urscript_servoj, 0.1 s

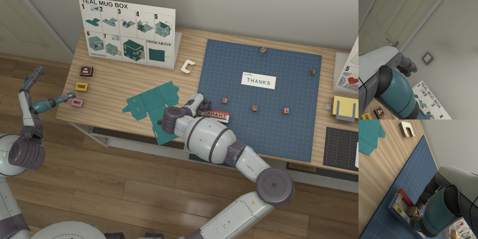R joints -34 123 62 118 48 -93 65, 720 -390 49, -14 -55 -82, 97 -25 0, 9, tips 22 37 153, 24 77 155, 9 56 79. L joints 111 39 -36 133 29 -104 129, 712 116 459, 75 -59 -30, -63 -78 -5, 119, tips 21 13 152, 30 -130 154, 6 -130 154. Torso joints 273. Base. Camera 303 -375 1483, 26 7 -96, 0 -100 -8
servoj([-0.5996, 2.1409, 1.0789, 2.0538, 0.8444, -1.6315, 1.1319]) # right
rq_move(236) # right
set_thumb([0.022, 0.037, 0.153]) # right
set_index([0.024, 0.077, 0.155]) # right
set_middle([0.009, 0.056, 0.079]) # right
servoj([1.9432, 0.6729, -0.6356, 2.3290, 0.5000, -1.8083, 2.2514]) # left
rq_move(0) # left
set_thumb([0.021, 0.013, 0.152]) # left
set_index([0.030, -0.130, 0.154]) # left
set_middle([0.006, -0.130, 0.154]) # left
set_torso([0.273])
set_base([0.000, 0.000, 0.0000])

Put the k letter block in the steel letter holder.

servoj([-0.5998, 2.1400, 1.0782, 2.0536, 0.8437, -1.6311, 1.1314]) # right
rq_move(234) # right
set_thumb([0.022, 0.036, 0.153]) # right
set_index([0.024, 0.078, 0.155]) # right
set_base([0.000, 0.000, -0.0002])
